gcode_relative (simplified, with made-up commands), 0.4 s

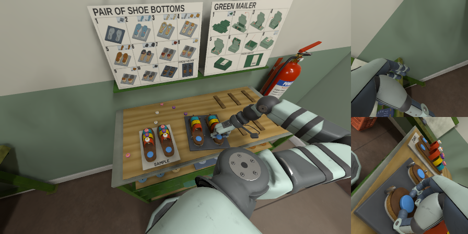R 202 -432 918, 2 0 -100, 61 80 1, 17, tips 14 18 90, 14 58 91, 6 37 58, -8 35 51. L 448 356 1106, 0 0 -100, -100 0 0, 81, tips 13 10 103, 18 -89 104, 3 -89 105, -11 -90 102. Base. Head -41 49. Camera 110 -52 1454, 49 -43 -76, -66 -75 0

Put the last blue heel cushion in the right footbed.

T1 G91 G1 X0.0 Y0.0 Z0.0 A0.0 B0.0 C0.0 S28.8
T1 M100 (thumb) -0.5 -4.4 0.2
T1 M100 (index) -1.3 7.6 -0.3
T1 M100 (middle) 0.0 0.0 3.1
T1 M100 (ring) 0.0 -1.0 3.1
